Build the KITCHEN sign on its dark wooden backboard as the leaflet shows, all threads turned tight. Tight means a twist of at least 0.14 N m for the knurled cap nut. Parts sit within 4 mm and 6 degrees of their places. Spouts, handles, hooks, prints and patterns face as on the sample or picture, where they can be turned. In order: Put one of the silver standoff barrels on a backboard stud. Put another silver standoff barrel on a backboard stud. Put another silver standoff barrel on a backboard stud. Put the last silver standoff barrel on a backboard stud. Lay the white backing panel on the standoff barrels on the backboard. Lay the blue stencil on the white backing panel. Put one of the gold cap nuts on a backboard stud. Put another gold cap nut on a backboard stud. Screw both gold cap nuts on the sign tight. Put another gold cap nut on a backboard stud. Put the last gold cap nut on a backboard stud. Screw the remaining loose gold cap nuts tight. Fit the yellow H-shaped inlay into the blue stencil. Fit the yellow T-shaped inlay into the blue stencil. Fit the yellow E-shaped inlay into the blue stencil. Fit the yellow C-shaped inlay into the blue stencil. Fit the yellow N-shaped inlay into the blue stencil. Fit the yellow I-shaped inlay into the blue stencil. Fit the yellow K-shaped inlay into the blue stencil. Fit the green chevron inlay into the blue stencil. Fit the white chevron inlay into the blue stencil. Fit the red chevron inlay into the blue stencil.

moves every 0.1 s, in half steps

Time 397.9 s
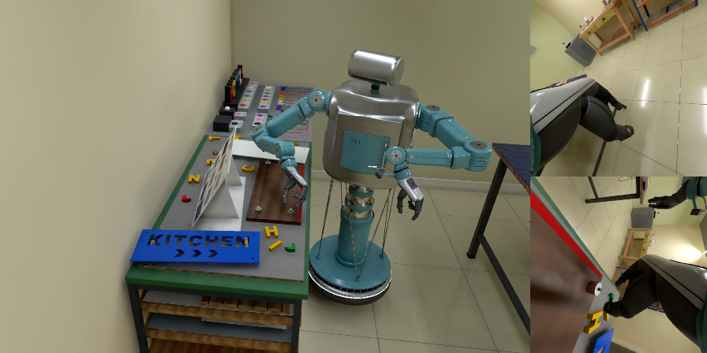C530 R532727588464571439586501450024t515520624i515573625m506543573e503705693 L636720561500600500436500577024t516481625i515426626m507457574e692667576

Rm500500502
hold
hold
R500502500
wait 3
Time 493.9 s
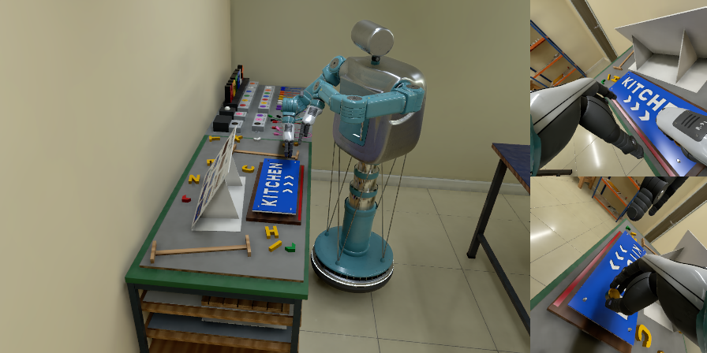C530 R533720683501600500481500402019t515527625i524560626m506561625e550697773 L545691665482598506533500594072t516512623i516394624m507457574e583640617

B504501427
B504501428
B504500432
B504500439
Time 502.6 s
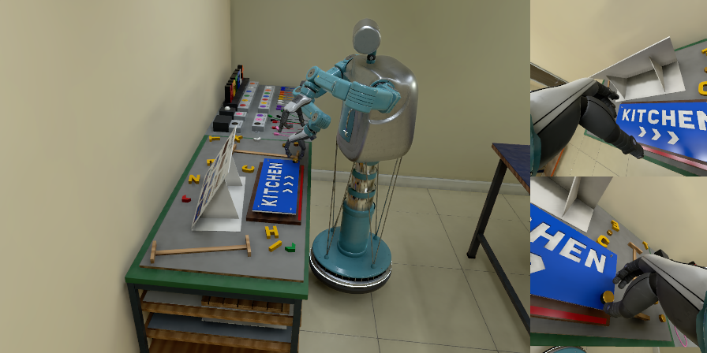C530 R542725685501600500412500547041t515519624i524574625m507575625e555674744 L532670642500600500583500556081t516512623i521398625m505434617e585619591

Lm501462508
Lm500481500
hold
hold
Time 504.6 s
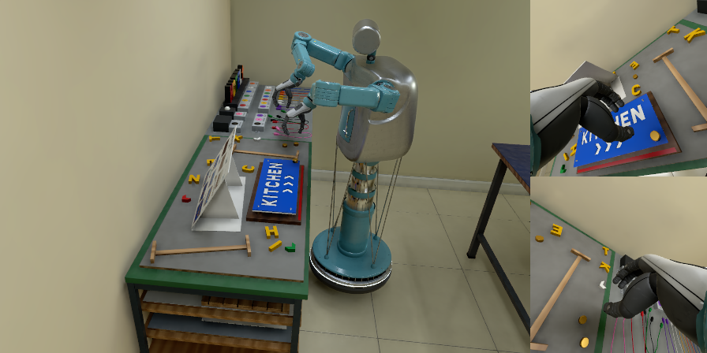C530 R528683747500600500411500545041t515519624i524574625m507575625e554622805 L539695686500600500599500511040t515480624i524425625m506426625e560626617

R478438592500498500500 L517552595500530500500e459532580
R480442588e568490580 L517552595502530500500t500502500e467530581
R483450576 L515552595502530500500t500501500m500499500e473532577
R487462557 L515552595502530500500e479536580
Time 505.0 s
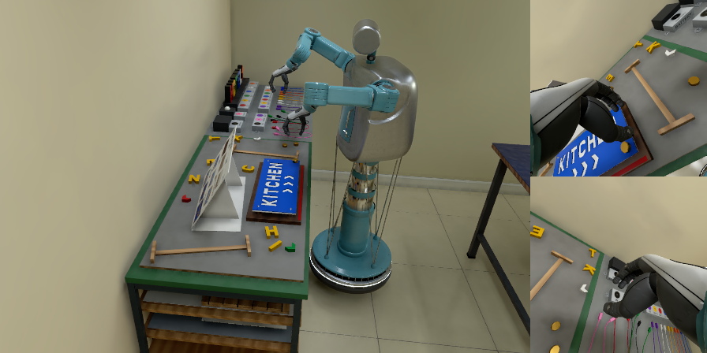C530 R525672765500600499410500544041t515519624i524574625m507575625e568620823 L543706707500600499599499489043t515482624i524424625m507424625e553632634

R493482531502500500500 L517554595500530500500e483540578
L515552595500532502500e491540579
L515552595502530502500e497542577
L515552595502530500500e502560564
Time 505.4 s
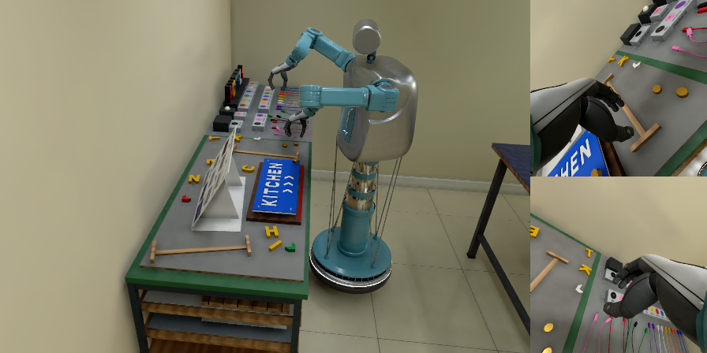C530 R524670767500600500410500544041t515519624i524574625m507575625e570620825 L546717727500600499595500468043t515482624i524424625m507424625e550641651

L515552595502530500500e509588555
L515552595502530500500e516602547
L515550591502530500500e526604546
L514548587500528502500e532596545
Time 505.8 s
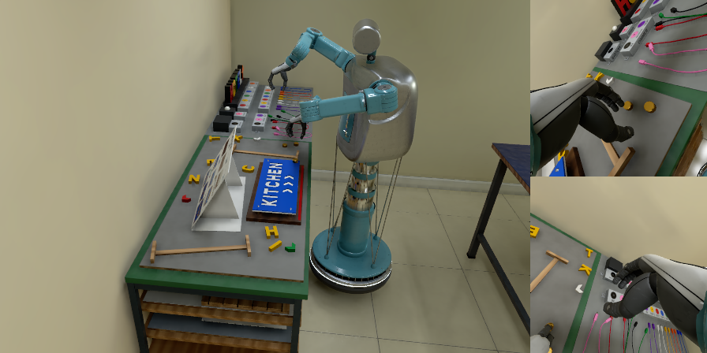C530 R524670767500600500410500544041t515519624i524574625m507575625e570620825 L549728747500600499585499448043t515482624i524424625m507424625e554660662

L513542575500524502500e536580543
L510534559502518500500e531560533
L503518532502510500500e519534514
R500500500
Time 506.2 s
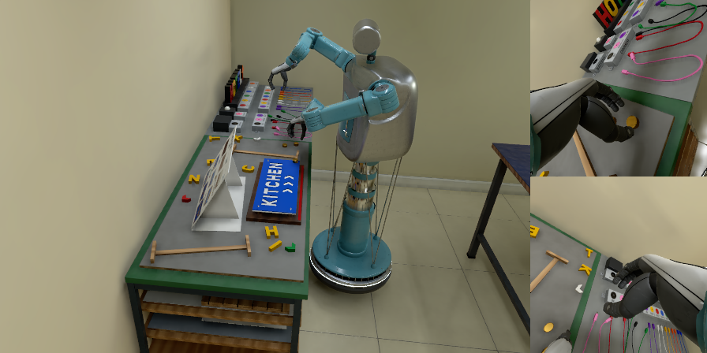C530 R524670767500600500410500544041t515519624i524574625m507575625e570620825 L551733757500600499579500439043t515482624i524424625m507424625e560673670

L498500498
hold
hold
hold
L500520498t500496500i500504500m500504500e510522497
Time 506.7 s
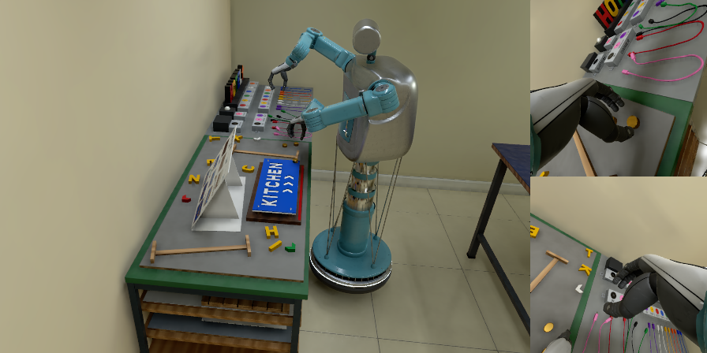C530 R524670767500600500410500544041t515519624i524574625m507575625e570620825 L551733757500600500579500439043t515482624i524424625m507424625e560673670

L498540498t500495500i500505500m500505500e520542494
L498546498i500505500m500505500e526550494
L500536500t500496500i500505500m500505500e526542496
L500520500t500496500i500505500m500505500e516526497
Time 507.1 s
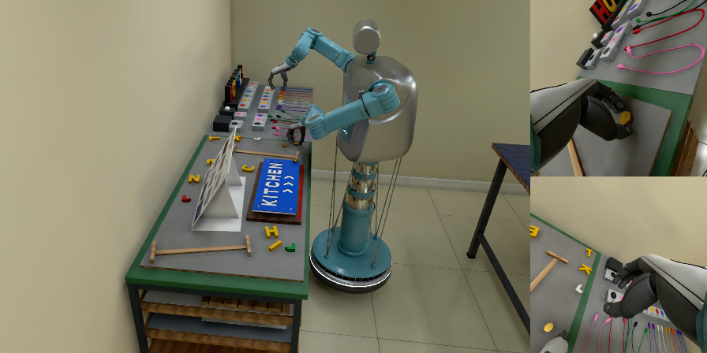C530 R524670767500600500410500544041t515519624i524574625m507575625e570620825 L551742756500600500579500439032t515477624i524430625m507430625e565682669

L500508500i500505500m500505500
Lt500496500i500505500m500505500
L500500500t500496500i500505500m500505500
Lt500496500i500506500m500505500
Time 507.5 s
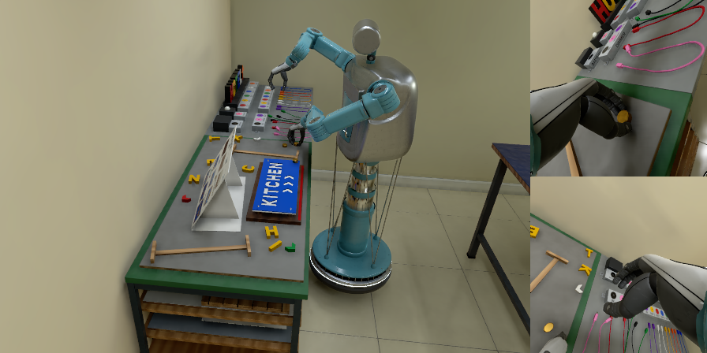C530 R524670767500600500410500544041t515519624i524574625m507575625e570620825 L551743756500600500579500439024t515474624i524435626m507435625e565683669

Lt500498499i500502499m500501499
Lt501492498i499503498m500503498
Lt501485496i499505498m499505497
Lt501484496i499507498m499507498
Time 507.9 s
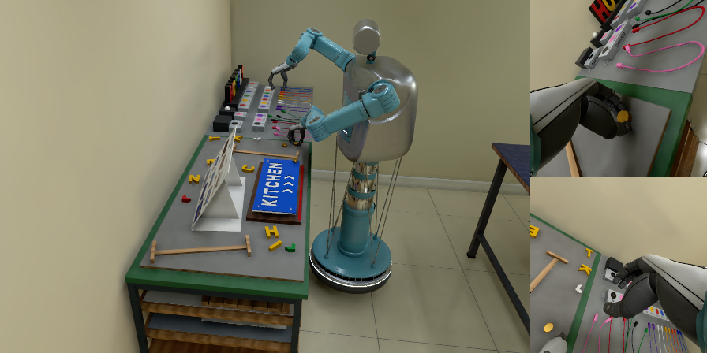C530 R524670767500600500410500544041t515519624i524574625m507575625e570620825 L551743756500600500579500439021t515472624i524437625m506437625e565683669

Li499508498
hold
L500482498m500507497e502502496
L500450496500496500500e503508492
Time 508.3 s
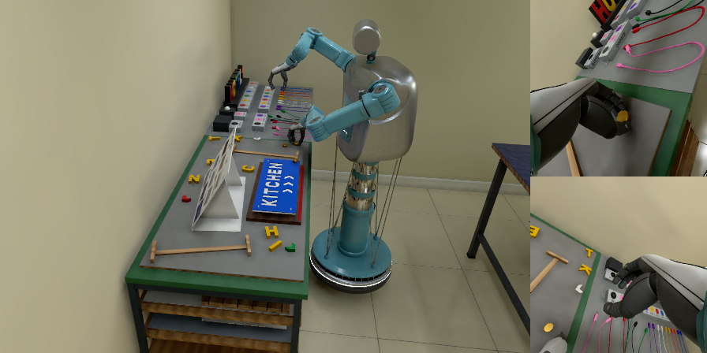C530 R524670767500600500410500544041t515519624i524574625m507575625e570620825 L551741756500600500579500439019t515472624i524437625m506437625e565683668

L499424486500490500500e505512487
L495410470500486500500e496502482
L493420446500484500500e487492465
L491444421500482500500e484492441
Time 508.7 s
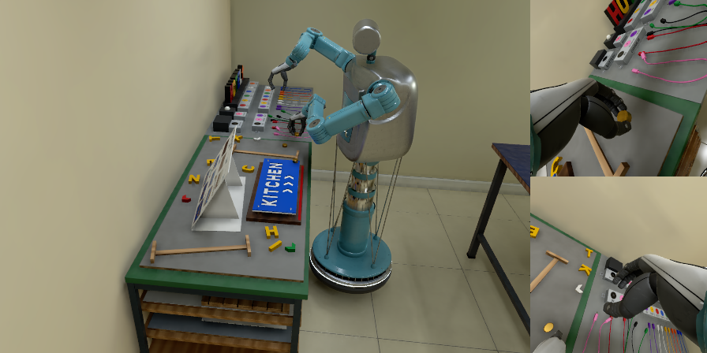C530 R524670767500600500410500544041t515519624i524574625m507575625e570620825 L550725750500600500584500446019t515472624i524437625m506437625e565684664

L489470403498482500500e489498423
L488490393498482500500e496502412
L488500391500480500500e503504407
L486502391500480500500
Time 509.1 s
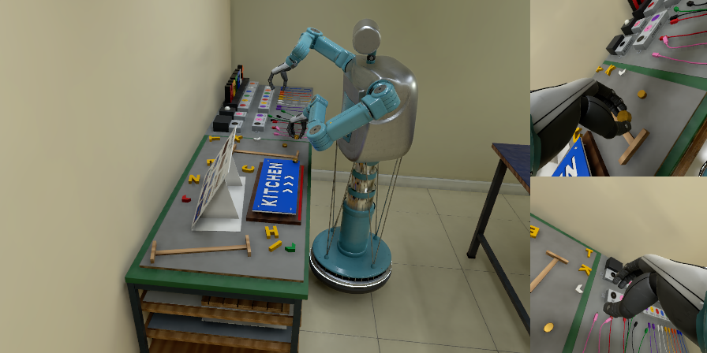C530 R524670767500600500410500544041t515519624i524574625m507575625e570620825 L547721729499600500591501458019t515472624i524437625m506437625e564684646

R504510484 L486502391498482498500
R510528457 L488504391498482498500
R516546430500498500500 L488504391500482500500e527490405
R520556414 L488504391500482500500
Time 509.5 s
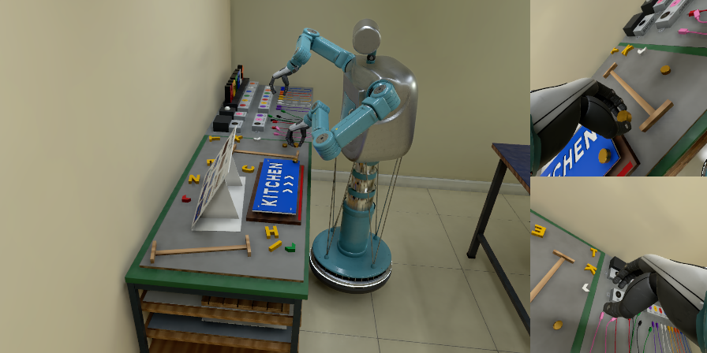C530 R526676759500600500410500543041t515519624i524574625m507575625e564620819 L545721706500600500596500471019t515472624i524437625m506437625e569684625

R522560408500496502500 L488502391498482500500
R523562405e435514402 L488502393498482498500
R523562405e442514393 L488502393500482500500
R521560406500498500500e450526392 L488502393500482500500e554466415
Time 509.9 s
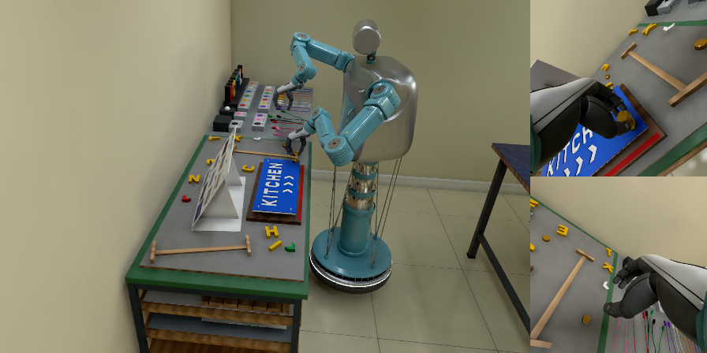C530 R530688739499600501409499542041t515519624i524574625m507575625e550623799 L542722683500600500599500483019t515472624i524437625m506437625e578680606

R521560406500496502500e458536393 L488502391500482500500e559460420
R524560407500496502500e468540393 L486500393498482500500e561456426
R524562407e476544396 L488502393498482498500
R521562406500496500500e486546397 L486502393500482500500
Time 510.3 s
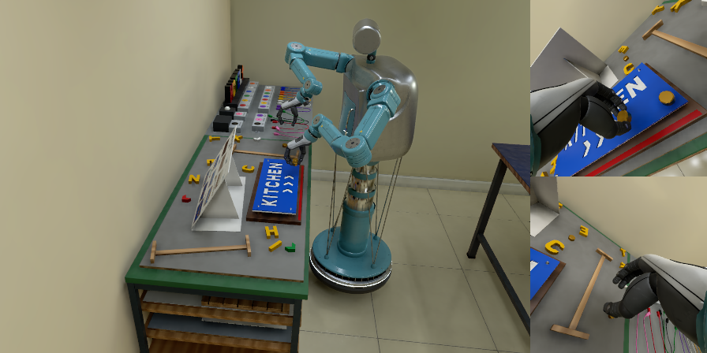C530 R535701720498600501408498540041t515519624i524574625m507575625e543631776 L540722660500600500600500496019t515472624i524437625m506437625e591671591

R521562406e496548396 L488502391500482500500
R524560407498496502500e505552401 L488502391500482500500
R524560407e512576413 L488502391500482500500
R522560410500496502500e521600424 L488502393500482500500
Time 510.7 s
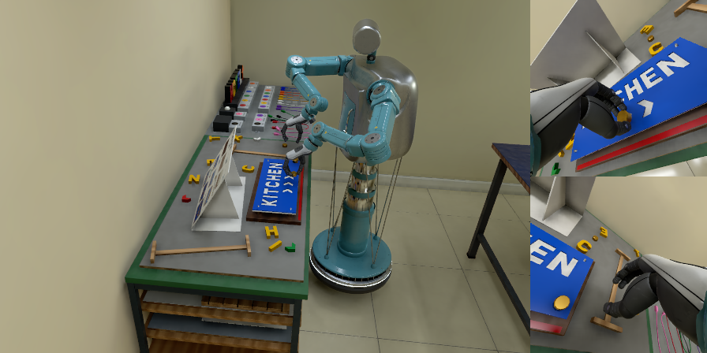C530 R540714700498600501407497538041t515519624i524574625m507575625e544644755 L537723637500600500600500509019t515472624i524437625m506437625e604662581

R518554416e528602437 L486500393498482500500
R517546428e533586447 L486500393498482500500
R511532451e527560465 L488502393500482500500
R504516478 L488502391500482500500
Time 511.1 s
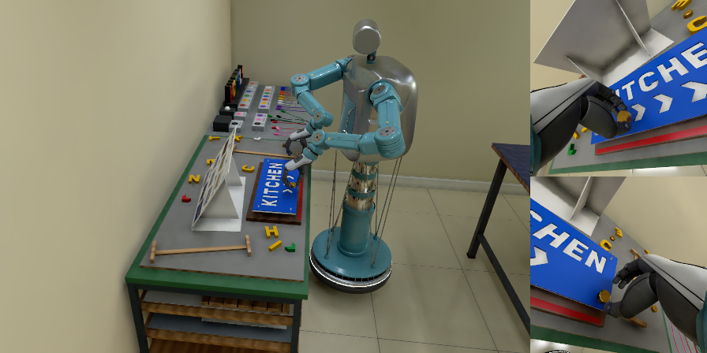C530 R543724685498600502407497537041t515519624i524574625m507575625e550661743 L534723615500600500598500522019t515472624i524437625m506437625e614654577

R500504496 L488502393500482500500
L488504397500482502500
L489512409498484502500
L491522428498486500500
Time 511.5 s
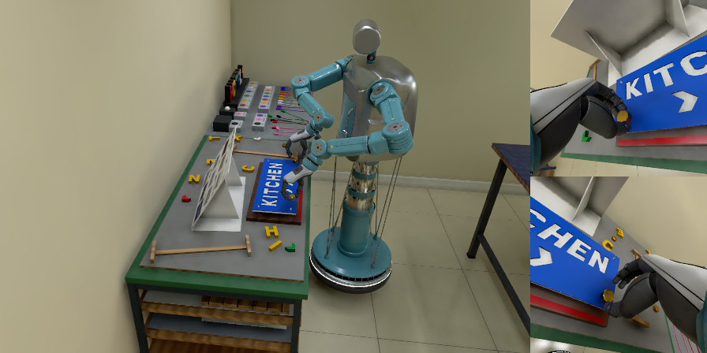C530 R543724684497600502407497537041t515519624i524574625m507575625e550662743 L532724593500600500594500534019t515472624i524437625m506437625e619650576

L494522456500490500500
L498512480
hold
hold
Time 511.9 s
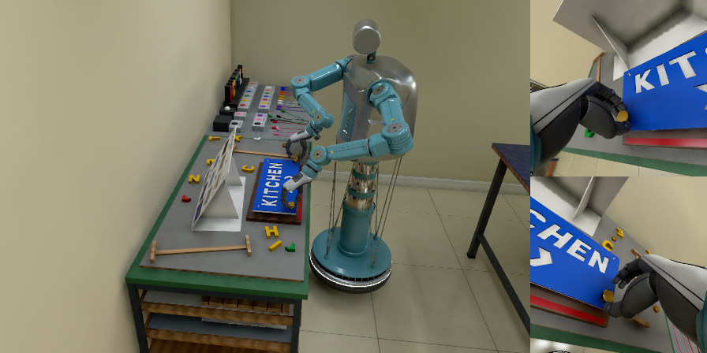C530 R543724684497600501407497537041t515519624i524574625m507575625e550662743 L531727587500600500592500538019t515472624i524437625m506437625e618651576

L500500502
hold
hold
L498506500
L496510500
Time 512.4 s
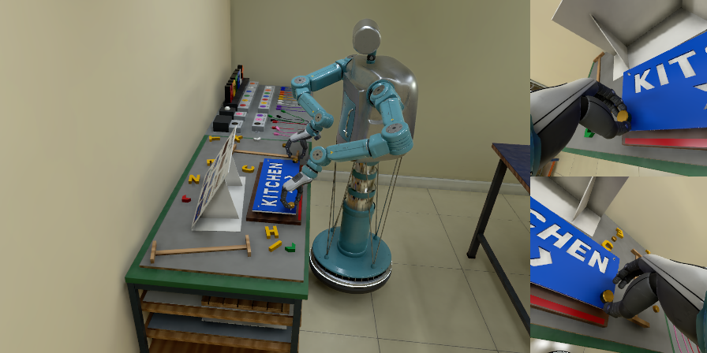C530 R543724684497600501407497537041t515519624i524574625m507575625e550662743 L531728588500600500592500538019t515472624i524437625m506437625e618651576

L498512500
L500510500
L500508500
L500506500500502500500
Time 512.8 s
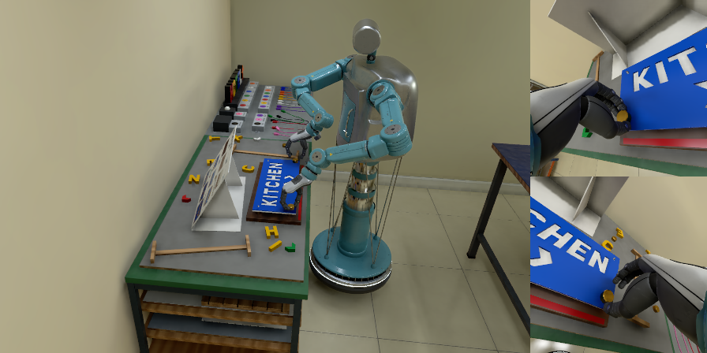C530 R543724684497600502407497537041t515519624i524574625m507575625e550662743 L531730587500600500592500538019t515472624i524438625m506437625e617652576

L500502502500506500500
L500502502500512500500
L500502502500526498500t502485496i498508498
L500504502502542498500
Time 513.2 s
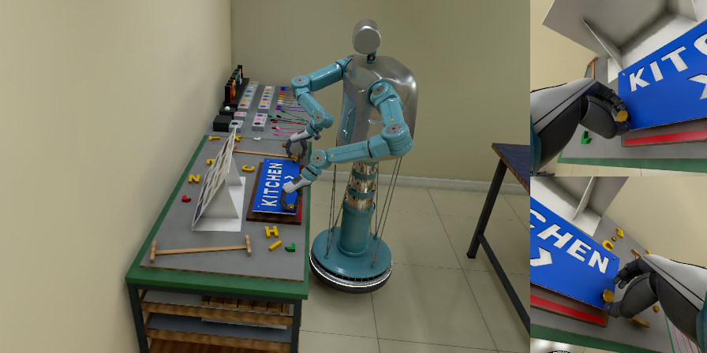C530 R543724684497600502407497537041t515519624i524574625m507575625e550662743 L531730587501600499597500525019t515471624i524438625m506437625e618651576

L500504502502552500500
L502504502500556500500
L502504502500556500500
L500504500500556500500
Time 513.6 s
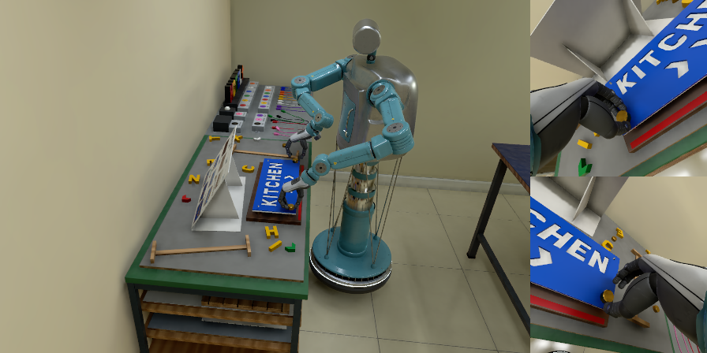C530 R543724684497600501407497537041t515519624i524574625m507575625e550662743 L531730587500600499599500486019t515471624i524438625m506437625e619650576

L500504500500558500500
L500502500500558500500
L500504500502564500500
L500504502502578500500
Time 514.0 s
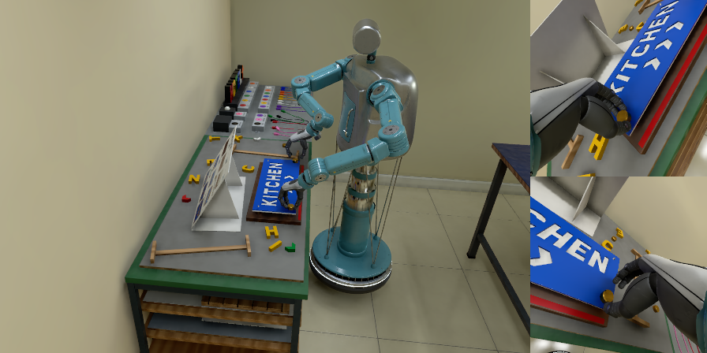C530 R543724684497600501407497537041t515519624i524574625m507575625e550662743 L531730587500600499583500445019t515471624i524438625m506437625e615653576

L500502502500590500500
L500502502500594500500e428534525
L500502502500594500500
L500502502500594498500
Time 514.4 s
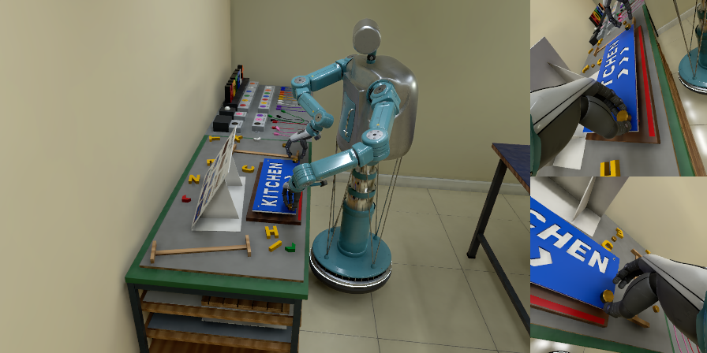C530 R543724684497600502407497537041t515519624i524574625m507575625e550662743 L531730587499600499532500405019t515471624i524438625m506437625e602660581

L500502502500586498500
L500502502500570498500
L502502502500548498500
L502502502500526498500m501505498
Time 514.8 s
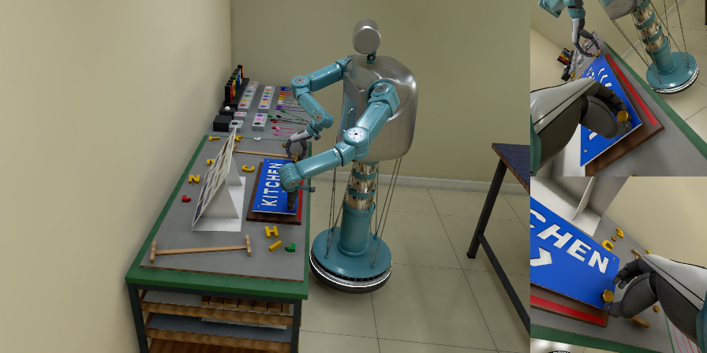C530 R543724684497600502407497537041t515519624i524574625m507575625e550662743 L531730588499600500488500401019t516472624i524438625m506438625e587663589

hold
hold
R500500502500494500500t500503500i500498500m500498500 L502500500504494498500t500488497i498507498m500504499
R500500502500486500500t500504500i500499500e497510514 L502498500508488497500t500495499i499502499m500502500
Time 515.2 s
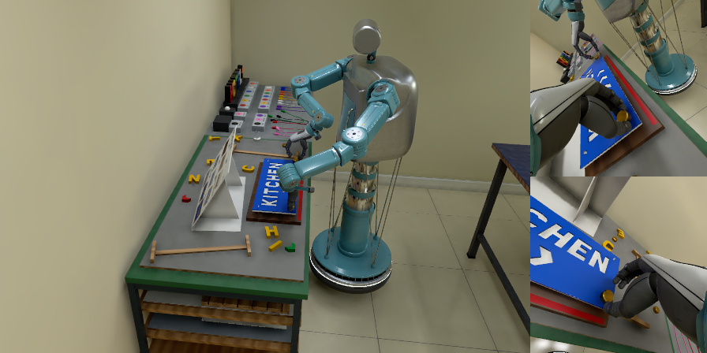C530 R543724685497600502406497534039t515520624i524573625m507574625e550662744 L531730587500600502489502401020t515472624i524438626m507437625e585663591

R500502502500470500500t500509499i500497500m500496499e495520531 L502498500506470499500t500501500i500499500m499500500
R500504500500452500500t500502500i500499500m500499500e492526547 L500498500502452500500t501501500m500499500
R500504500498430500500t500499500e491534571 L502500500500428500500t501501500i500498500m500498499e584482450
R500504500498412500500e486520590 L502500500500410500500t501502500i500498500m500498499
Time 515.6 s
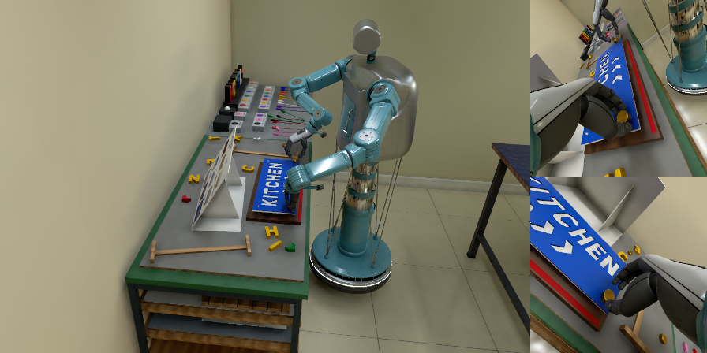C530 R543725684497600500400497494034t515523624i524572625m507572625e549667753 L531730587499600503529503404024t515474624i524435626m507435625e595662584

R500504502500404500500 L502500500500400500500t501505500i500494500m500495500
R500502502500402500500 L502498500500402502500t500505500i500492500m500493500
R498502502500414500500t500499500e485460572 L502498500502412502500t500503500i500494500
R498502500498426500500 L502500500500424500500m500497500
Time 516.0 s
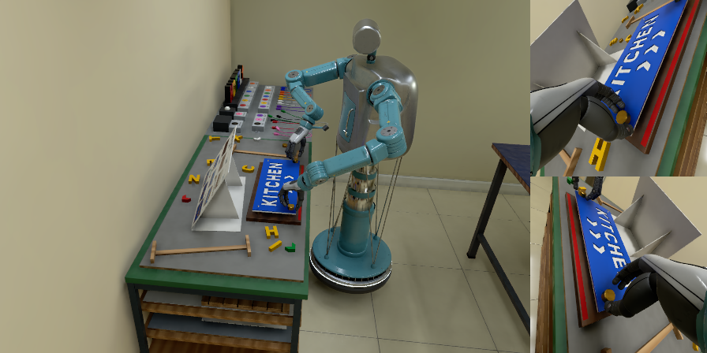C530 R543725685497600498424497435035t515522624i524572625m507572625e545663770 L531730587498600501582503443035t516479624i524428626m507428625e614654577

R500502500498434500500 L500500500500432500500
R498502500500442498500e492462527 L500500500500440502500
R498502500500448498500 L500498502500448502500
R500502500500450500500 L498500502502452500500
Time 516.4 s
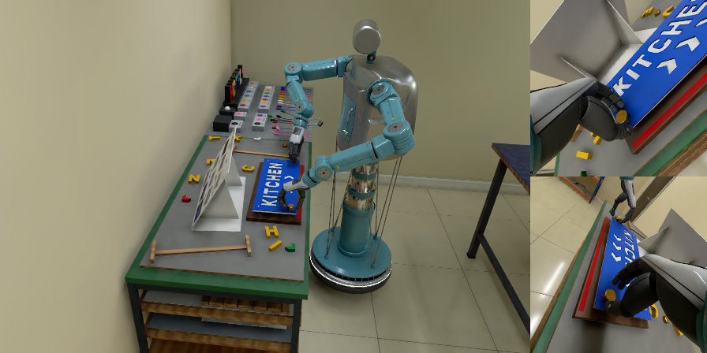C530 R543726685498600497453497412036t515522624i524572625m507572625e544655776 L531730588497600500597503476036t516479624i524428626m507428625e619650576

R500502500500452500500 L498500500502452500500
R498502500500458500500e493446485 L500500500500454500500
R500502500500462498500 L500498500500460502500
R502502500500464498500 L500500498500464502500
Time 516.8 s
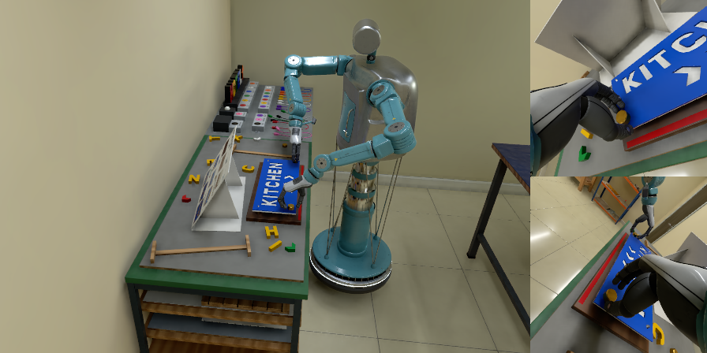C530 R544727685500600497487497401036t515522624i524572625m507572625e542645774 L531730588497600500599503511036t516479624i524428626m507428625e620649575

R500500500500466500500e499452468 L500500498500464500500
R498500500500466500500e500476480 L498500500500464500500
R498500498500464500500 L498500500500462500500
R500500498500456500500e502574526 L498500500500454500500
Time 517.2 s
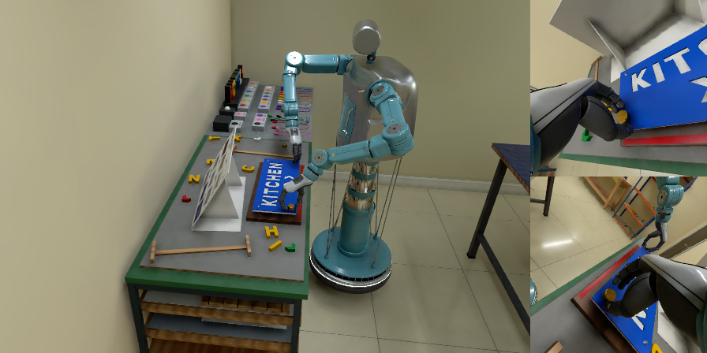C530 R543726684500600497512497401036t515522624i524572625m507572625e542640770 L531730588497600499593503537036t516479624i524428626m507428625e619651576

R502502500500448500500e509606529 L500500500498448500500
R500504502500444500500e513596509 L500500502500446500500
R500504502500432500500 L500500500500444500500
R500504500500416500500 L500500500500444500500
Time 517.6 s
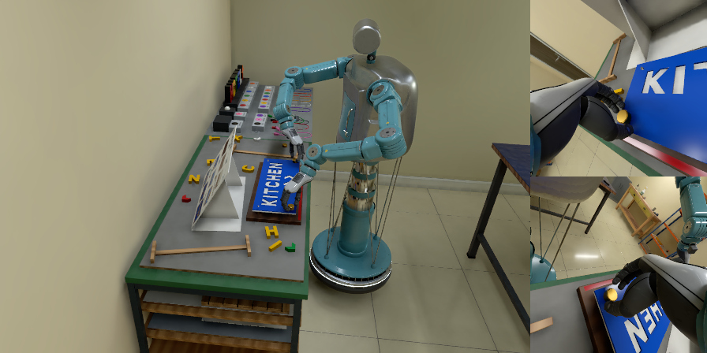C530 R543727685502600497554497416036t515522624i524572625m507572625e544659772 L531730588497600498571503570036t516479624i524428626m507428625e614655577

R500504498500404500500 L500500500500460500500
R500504498500400502500 L500500500500482500500
R502502500500410502500
R502504500500428500500
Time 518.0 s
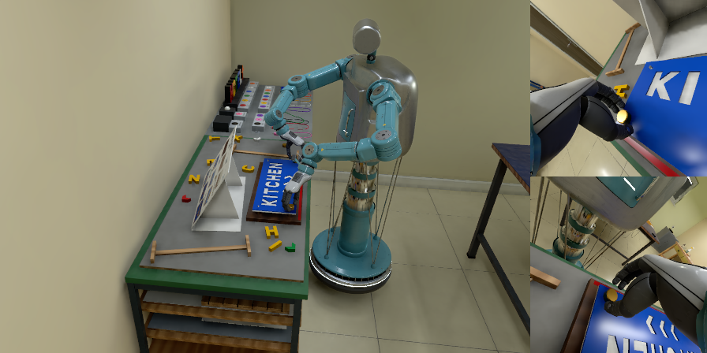C530 R543728684504600498594496467036t515522624i524572625m507572625e548663752 L531729588498600498561503579036t516479624i524428626m507428625e610658578

R500502502502454500500
R498502502502480502500
hold
hold
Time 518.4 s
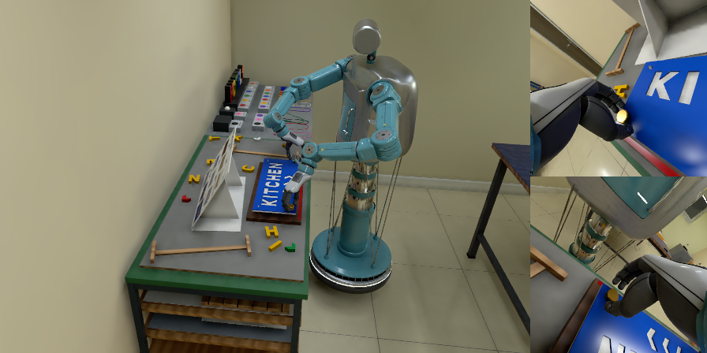C530 R543728685504600499598496480036t515522624i524572625m507572625e550663744 L531729588498600498561503579036t516479624i524428626m507428625e610658578

hold
R498504496
R498510496
hold
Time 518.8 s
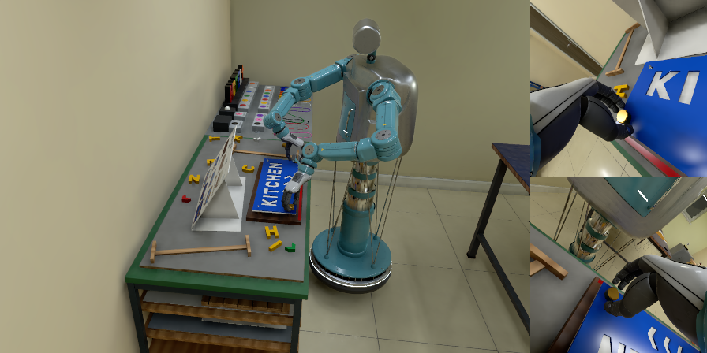C530 R543729684504600500598496480036t515522624i524572625m507572625e551664743 L531730588498600498561503579036t516479624i524428626m507428625e610658578

hold
R500500498
hold
hold
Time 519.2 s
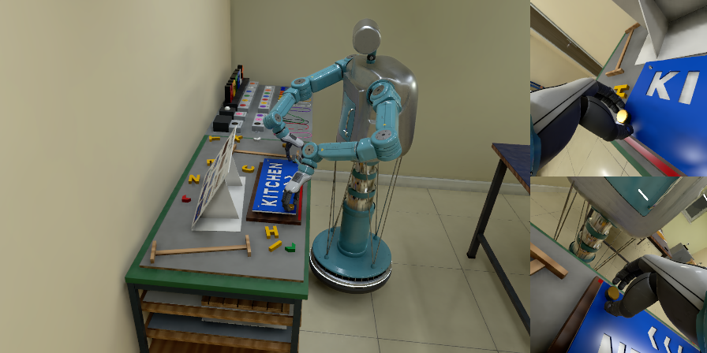C530 R543729684504600500598496480036t515522624i524572625m507572625e551664743 L531730588498600498561503579036t516479624i524428626m507428625e610658578

R500500500500504500500t500505500i500495500m500495500 L500500500500504500500t500494500i500507500m500505501
R500500500500512500500t500511500i500489500m500489500e496512520 L500500500500512498500t500488500i500512500m500510501
R500500500500530500500t500501500i500499500m500499500 L500500500500528498500t500497500i500502500m500501500
R500502502500550500500t500506499i500498499m500497499 L500500500500548500500t500493499i499503499m500503499
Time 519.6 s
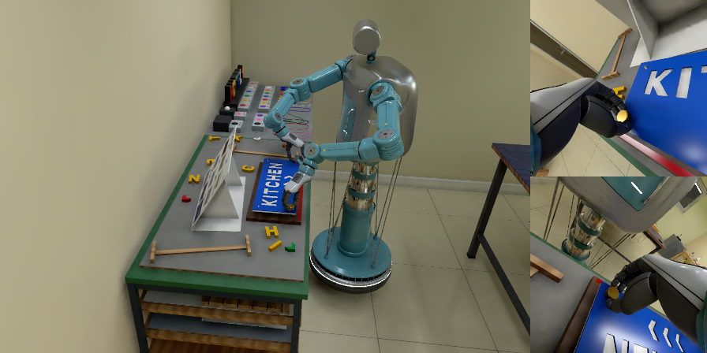C530 R543729684503600499594497466025t515526624i524567625m507566625e550666747 L531730588498600498572503569024t515473625i524434626m507433626e612657578

R500500502500574502500t501511497i499497499m500497498 L500500500500572500500t501489497i499505498m500503498
R500500502500590500500t502517495i499492498m499492497 L502500500500586500500t501486496i499507498m500506498
R502500500498584498500t502515496 L500500500500580502500t501487496i499507498m499506498
R502498500498570498500i499493498 L500498500502566502500
